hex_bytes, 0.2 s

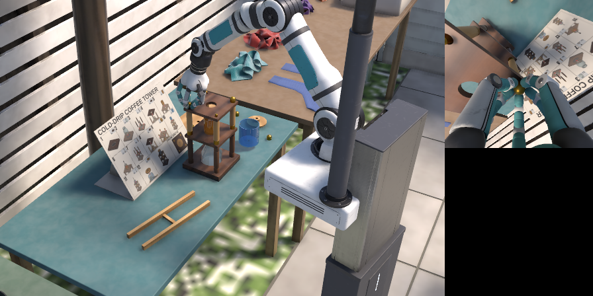R -118 1136 1840, -23 97 9, -73 -23 64, 21, tips 0 -17 146, 17 -5 146, 12 16 147, -11 16 147, -16 -5 146. Base. Camera 1438, 0 59 81, 100 0 0

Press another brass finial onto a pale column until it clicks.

800800800800800800CD58007AD7FE8467E480682B8457FB7C084C7F87B07E5808800800800
